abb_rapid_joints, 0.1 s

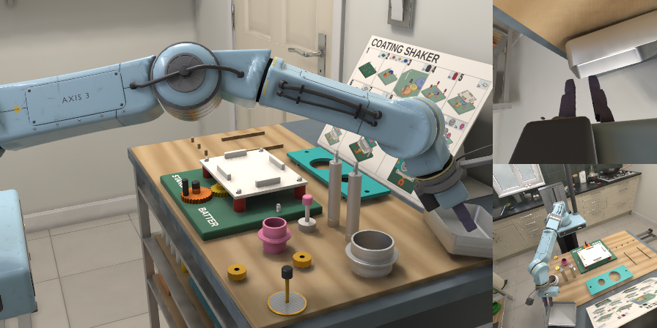R joints 14 75 -32 38 32 47 152, 822 -310 943, 52 -19 -83, 40 91 5, 19. Torso joints 579. Camera 201 -891 1367, 36 85 -38, 92 -40 -2
MoveAbsJ [13.7,74.6,-31.8,37.9,31.6,47.1,151.9], vmax, fine, tool0;
g_MoveTo 19.4;
Set_torso [578.9];

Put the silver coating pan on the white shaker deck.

MoveAbsJ [14.0,74.4,-30.9,38.8,32.3,45.9,151.2], vmax, fine, tool0;
g_MoveTo 16.4;
